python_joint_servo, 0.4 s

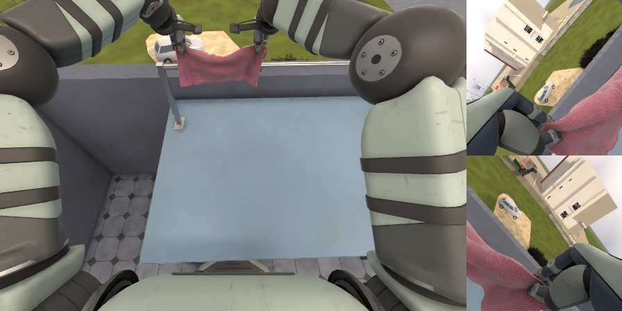R joints 131 -6 26 56 28 -24 -9, 713 -71 1157, 18 1 -98, 98 1 18, 0, tips 13 29 104, 18 41 105, 3 40 105, -10 44 100. L joints 126 13 52 58 49 -9 -37, 710 152 1157, 19 1 -98, -98 -1 -19, 0, tips 13 -26 104, 18 -39 104, 3 -39 106, -9 -35 100. Torso joints 756. Base. Head 0 57. Camera 127 1 1475, 54 0 -84, 0 -100 0
right.servo_j([2.290, -0.102, 0.448, 0.984, 0.489, -0.412, -0.164])
right.gripper.move(0.000)
right.move_thumb(0.013, 0.029, 0.104)
right.move_index(0.018, 0.041, 0.105)
right.move_middle(0.003, 0.040, 0.105)
right.move_ring(-0.010, 0.044, 0.100)
left.servo_j([2.193, 0.223, 0.912, 1.013, 0.864, -0.152, -0.646])
left.gripper.move(0.000)
left.move_thumb(0.013, -0.026, 0.104)
left.move_index(0.018, -0.039, 0.104)
left.move_middle(0.003, -0.039, 0.106)
left.move_ring(-0.009, -0.035, 0.100)
torso.move(0.756)
base.move(0.000, 0.000, 0.000)
head.move(0.000, 1.000)

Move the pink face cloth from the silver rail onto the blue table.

right.servo_j([2.474, -0.030, 0.501, 1.263, 0.515, -0.307, -0.120])
right.move_thumb(0.018, 0.065, 0.084)
right.move_index(0.014, 0.017, 0.091)
right.move_middle(0.004, 0.030, 0.099)
right.move_ring(-0.010, 0.042, 0.100)
left.servo_j([2.325, 0.328, 0.956, 1.290, 0.920, -0.049, -0.550])
left.move_thumb(0.018, -0.063, 0.084)
left.move_index(0.015, -0.017, 0.091)
left.move_middle(0.005, -0.026, 0.098)
left.move_ring(-0.009, -0.034, 0.100)
